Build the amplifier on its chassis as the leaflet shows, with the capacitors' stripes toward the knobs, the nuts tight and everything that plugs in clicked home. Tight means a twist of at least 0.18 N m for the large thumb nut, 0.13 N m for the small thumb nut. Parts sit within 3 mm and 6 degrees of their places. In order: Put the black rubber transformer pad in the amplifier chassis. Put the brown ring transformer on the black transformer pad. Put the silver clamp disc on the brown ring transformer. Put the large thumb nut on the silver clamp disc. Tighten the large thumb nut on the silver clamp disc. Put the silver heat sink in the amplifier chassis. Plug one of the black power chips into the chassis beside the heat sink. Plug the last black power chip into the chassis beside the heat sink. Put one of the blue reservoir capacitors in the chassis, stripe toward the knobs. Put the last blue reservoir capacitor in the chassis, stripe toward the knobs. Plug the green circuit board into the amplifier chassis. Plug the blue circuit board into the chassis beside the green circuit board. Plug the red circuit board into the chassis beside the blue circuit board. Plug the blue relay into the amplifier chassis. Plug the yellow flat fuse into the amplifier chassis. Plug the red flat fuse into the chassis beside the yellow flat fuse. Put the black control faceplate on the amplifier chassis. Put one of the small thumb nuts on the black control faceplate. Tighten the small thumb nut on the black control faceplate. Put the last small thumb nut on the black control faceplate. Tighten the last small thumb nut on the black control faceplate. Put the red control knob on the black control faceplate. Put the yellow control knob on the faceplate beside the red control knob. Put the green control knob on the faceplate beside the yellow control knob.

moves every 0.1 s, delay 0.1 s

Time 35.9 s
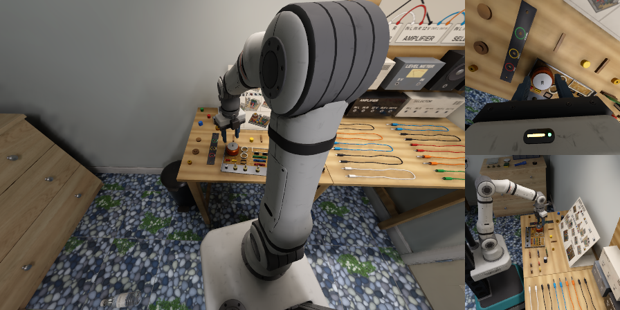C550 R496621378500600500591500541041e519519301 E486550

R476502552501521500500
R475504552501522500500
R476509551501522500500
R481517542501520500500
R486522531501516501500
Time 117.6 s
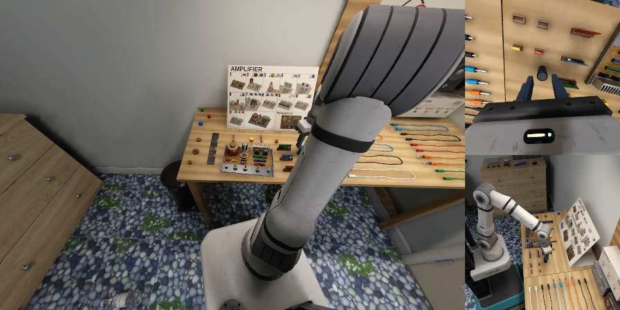C550 R578626367500600500403500476037e541519297 E486550

R500489500500498500500
R500490500500492500500
R500496500500484500500
R500500500500476500500
R500501499500470500500
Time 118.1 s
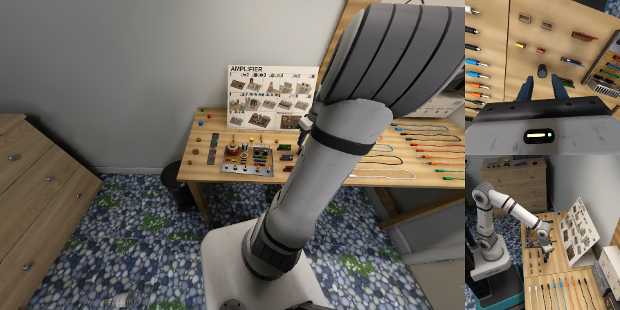C550 R578623367500600500408500460037e540518295 E486550

R500501499500468500500
R500501500500468500500
R500501500500468500500
R500501500500467501500
R500501500500467501500
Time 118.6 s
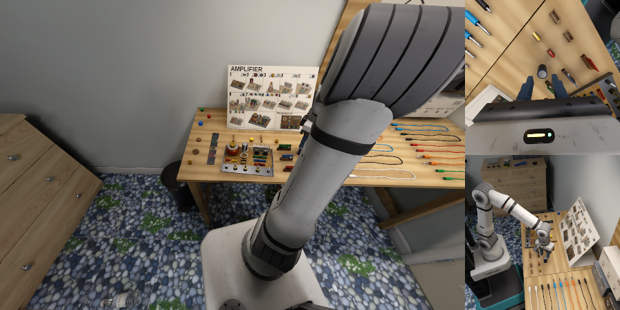C550 R578623367501600500445500416037e540518295 E486550

R500501500500467500500
R500501500500467500500
R500501500500468500500
R501501500500468500500
R500501500500467500500
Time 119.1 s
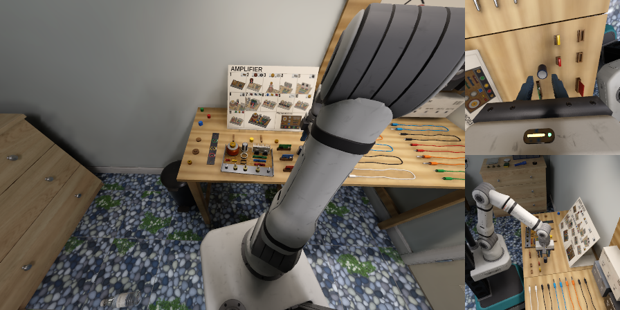C550 R578624367500600500502500400037e541518296 E486550

R500501500500467500500
R500502500500468500500
R500502500500468500500
R500501500500468501500
R500500500500472501500
